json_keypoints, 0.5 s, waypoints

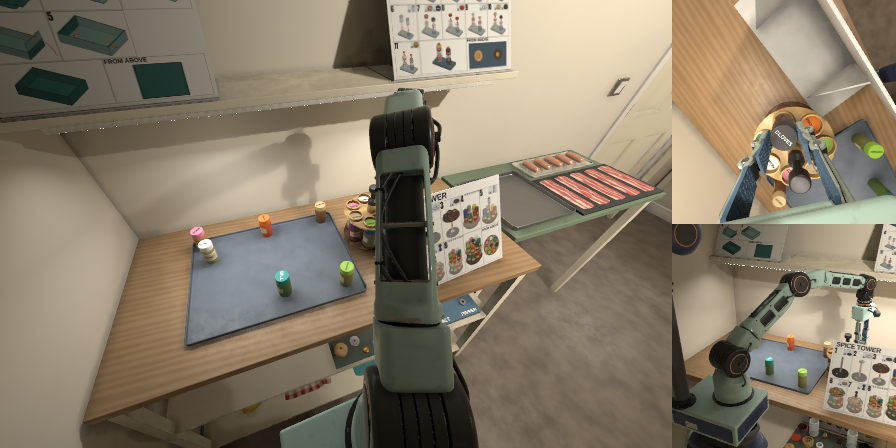R 596 -321 1076, 0 -1 -100, -94 34 0, 42. Base. Head -20 43. Camera -2 106 1577, 69 -25 -68, -35 -94 0
{"arm": {"points": [596.2, -319.9, 1196.3, 625.1, -331.9, 1076.4, 566.7, -310.9, 1076.3]}, "base": [0.0, 0.0, 0.000], "head": [-0.353, 0.745]}

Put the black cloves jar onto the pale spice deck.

{"arm": {"points": [597.3, -320.7, 1194.9, 631.3, -333.5, 1074.7, 561.5, -308.2, 1075.2]}, "base": [0.0, -0.2, 0.000], "head": [-0.352, 0.745]}
